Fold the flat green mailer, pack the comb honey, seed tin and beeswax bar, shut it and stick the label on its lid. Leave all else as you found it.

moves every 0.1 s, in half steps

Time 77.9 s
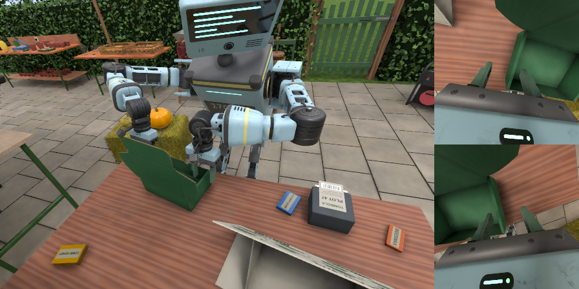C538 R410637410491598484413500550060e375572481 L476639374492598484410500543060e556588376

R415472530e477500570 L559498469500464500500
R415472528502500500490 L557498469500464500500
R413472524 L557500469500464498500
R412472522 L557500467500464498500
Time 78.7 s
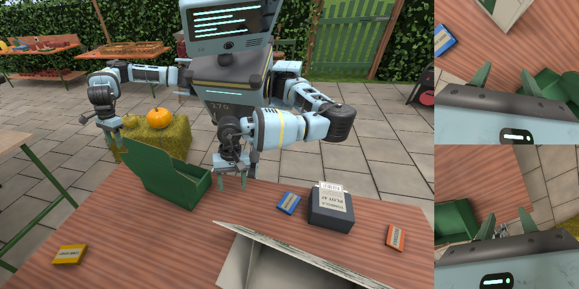C538 R377627420492599485413500550050e369575504 L502638360501598483400500491070e577588376

L560504465500464500500
L561502466500466498500
L560502465500466498500
L560502465500464500500
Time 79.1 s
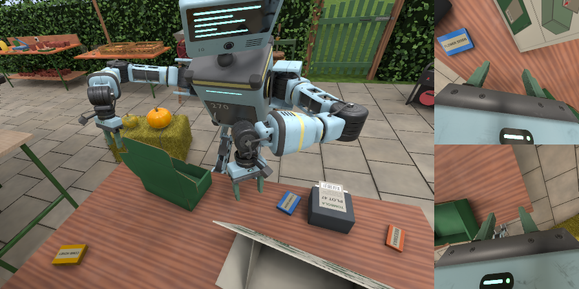C538 R377627420491598485413500550050e369575504 L515639353506598484407500464070e586589378

L562504464500464500500e539498512
L562504464502466498500e537498512
L562504464502466498500e533498511
L558504465500468498500
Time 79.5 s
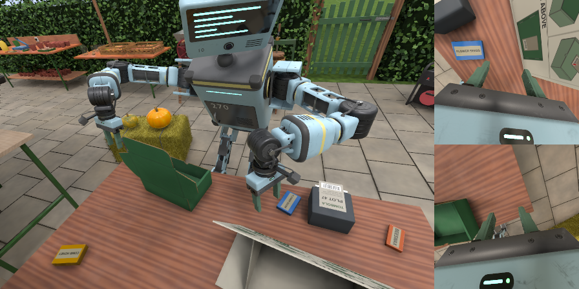C538 R377627420491598485413500550050e369575504 L529640345510599487419501441070e594589380

L534498477500478500500
L511502493
hold
R500500500
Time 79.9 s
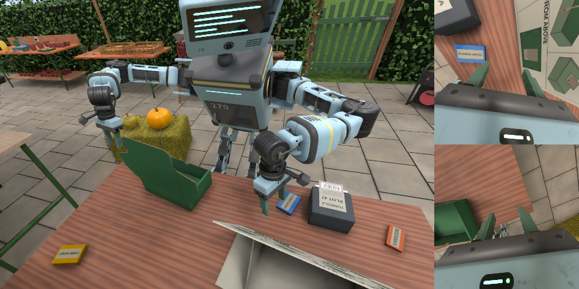C538 R377627420491598485413500550050e369575504 L531640343511599488423501436070e596589381

hold
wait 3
R502498500
hold
hold
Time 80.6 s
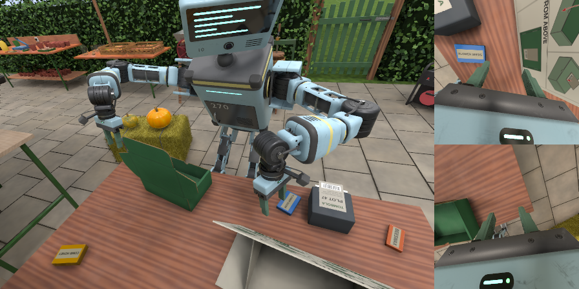C538 R377627420491598485413500550050e369575504 L531640343511599488423501436070e596589381

hold
B502498503
B507493513
R498502498 L500502500 B514486527
B521480540
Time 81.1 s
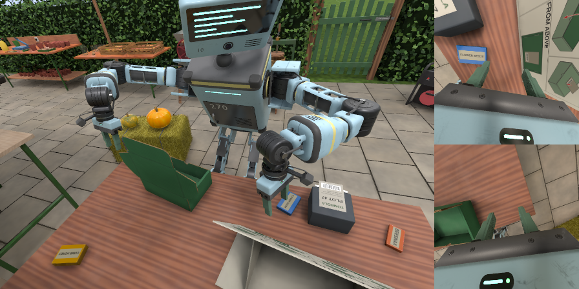C538 R377626415491598485412500548050e365575496 L533640343511599488425500434070e597589383

L496502498 B528474551
B532471558
B533470561
B533470561
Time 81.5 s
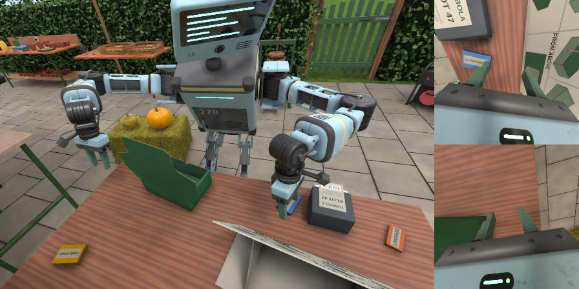C538 R377627383495599484405500531050e352575464 L544640340513599490438501422070e599589391

B531471557
B526475549
B521480539
R502498502 B514487526
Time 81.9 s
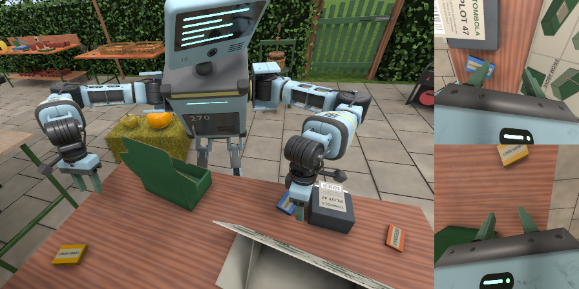C538 R382627357497599483401500516050e345575432 L553640339515599492450501413070e600589398

B506495512
hold
hold
hold
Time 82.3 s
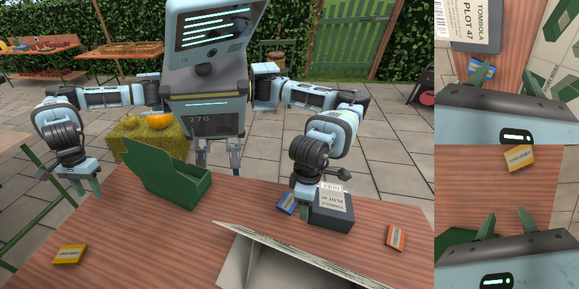C538 R383626354497598483401500514050e345575428 L555640340515599493452501412070e600589399

hold
hold
hold
hold
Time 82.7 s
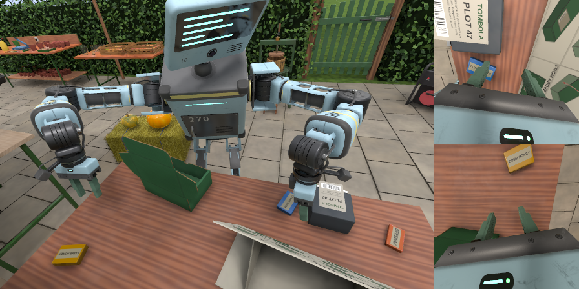C538 R383627353497598483401500514050e345575428 L555640340515599493452501412070e600589399

L543502492500484500500
L584506482500468500500
L601508477502462500500
L598510479502464500500
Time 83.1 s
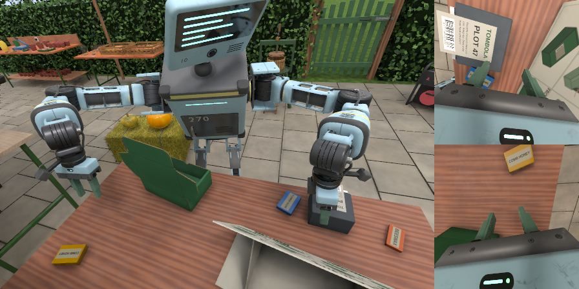C538 R383627353497598483401500514050e345575428 L569641337516599496470501405070e604590402

L592512479500464500500e513502513
L588514480500462498500e507498509
L576510483500462498500
L564508486500464498500
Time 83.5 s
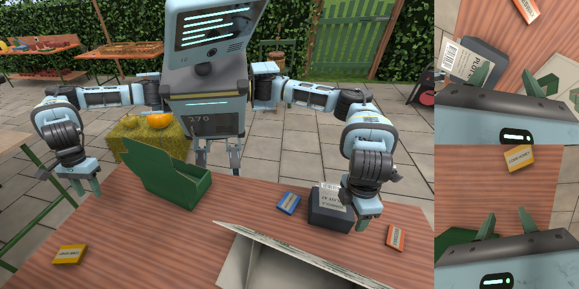C538 R383626353497598483401500514050e345574428 L588643333516599501498502400070e606591404

L553506489500464500500
L547502488498464500500
L545502490500464498500
L545500492500464498500
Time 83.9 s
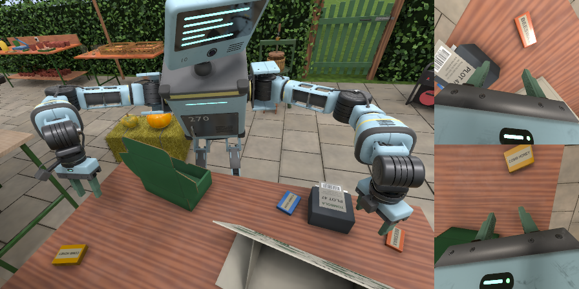C538 R383627353497598483401500514050e345575428 L599644330516599506525502403070e604592403

L545500492500464498500
L545500492498462498500
L543502492498462500500
L543506492500464500500
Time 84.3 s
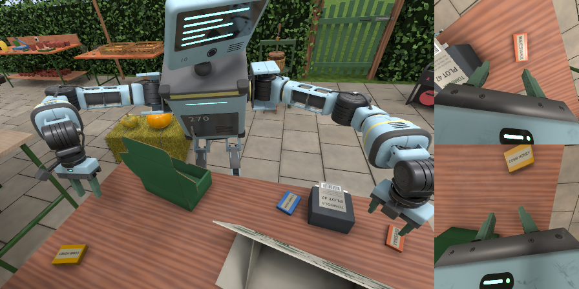C538 R383627353497598483401500514050e345575428 L609644329514599509552501414070e602592401

L543512492500464498500
L543522492500464498500
L541544494498466498500
L535558493498472500500
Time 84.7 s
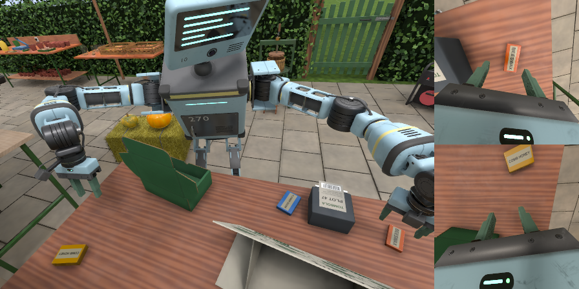C538 R383627353497598483401500514050e345575428 L618650327512598513573500431070e597595396

L522542496500484500500
hold
hold
L500498500
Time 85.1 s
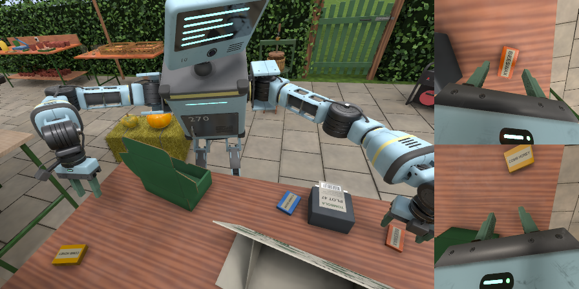C538 R383627353497598483401500514050e345575428 L621655327511598514577500437070e593597393

hold
hold
L497522490500502500497
L496542484500502500490
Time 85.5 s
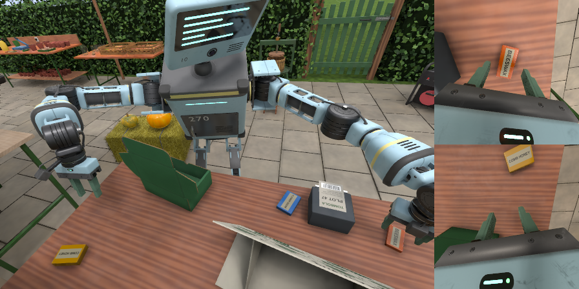C538 R383627354497598483401500514050e345575428 L621658325511599513577500436061e591598392

L495550487500502500500
L498542496
L500524500e494510497
hold
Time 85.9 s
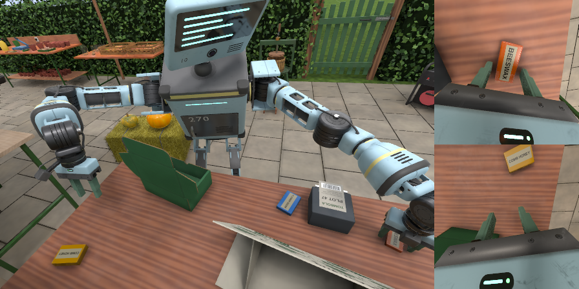C538 R383627353497598483401500514050e345575428 L620665324511599513576500435060e584602387

hold
L500498500500500500477
hold
hold
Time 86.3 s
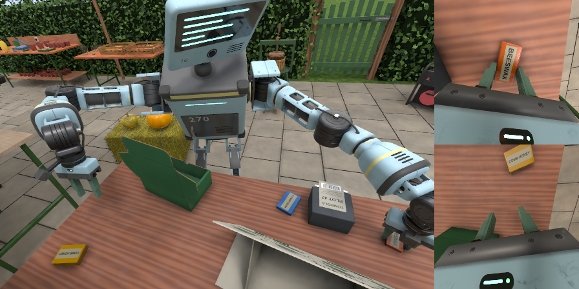C538 R383627353497598483401500514050e345575428 L620665324511598513576500435043e584602388

L500500500
hold
hold
R487512485500510500500 L488476499500506500500
R477524470500518500500 L478452498500512500500
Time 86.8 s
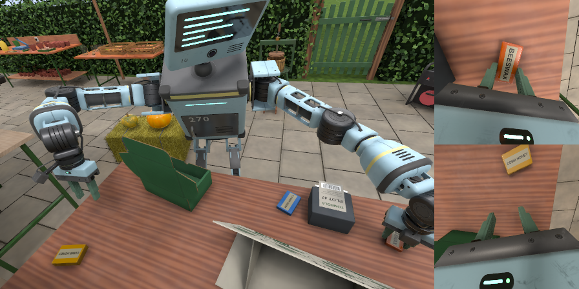C538 R382628352497598483401500517050e345575428 L619663324511598513575500434039e587601389

R473528465500522500500 L474444500500512500500
R466536459500526500500 L458446500502518500500
R459550446500534500537 L440446500502528500500
R461552444500536500500 L428454499502534502500
